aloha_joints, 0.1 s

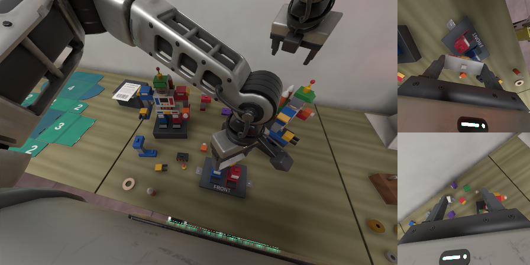R joints 129 21 -125 95 -94 72 96, 561 -155 275, 55 -28 -79, -46 -89 0, 79. L joints 106 5 -108 115 -82 69 -37, 287 -35 115, 1 -1 -100, -60 80 -1, 81. Torso joints 373. Base. Head 12 54. Camera 112 15 456, 58 12 -81, 21 -98 0
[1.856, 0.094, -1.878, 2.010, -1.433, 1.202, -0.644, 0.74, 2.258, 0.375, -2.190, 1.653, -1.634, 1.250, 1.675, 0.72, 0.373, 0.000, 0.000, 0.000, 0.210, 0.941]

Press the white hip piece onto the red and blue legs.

[1.831, 0.100, -1.860, 2.003, -1.440, 1.230, -1.018, 0.65, 2.257, 0.375, -2.190, 1.653, -1.635, 1.249, 1.675, 0.72, 0.373, 0.000, 0.000, 0.000, 0.209, 0.941]
